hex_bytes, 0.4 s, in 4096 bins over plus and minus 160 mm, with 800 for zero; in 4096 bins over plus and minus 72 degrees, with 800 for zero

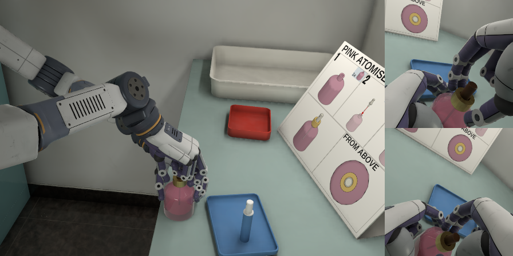R -5 556 677, 0 100 0, 100 0 -4, 35, tips 15 21 124, 24 71 125, 7 71 125, -10 40 63, -21 40 57. L -3 601 676, 4 47 -88, -100 0 -4, 58, tips 15 -9 124, 24 -82 126, 6 -84 125, -10 -43 56, -22 -42 51. Camera 1449, 2 54 84, 100 -4 0

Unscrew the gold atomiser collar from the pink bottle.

80380C8027FF804D17B5A7FD84380D8027BE8007F47CF8028017FF81580C7F28168008007FF8008008008CF800800800800800800800800800800800800800800800
